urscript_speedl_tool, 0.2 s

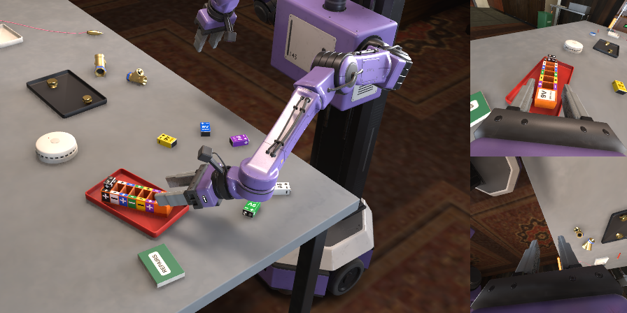R -43 680 1422, -26 89 36, -82 -1 -57, 38. L -102 788 920, -89 39 24, 27 1 96, 54. Camera 853, 3 60 80, 100 -6 0

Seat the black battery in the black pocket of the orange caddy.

speedl(in_tool([0.000, 0.000, 0.000, 0.00, 0.00, 0.00]), a=5) # right
rq_move(152) # right
speedl(in_tool([0.104, 0.000, -0.128, 0.00, 0.00, 0.00]), a=5) # left
rq_move(107) # left
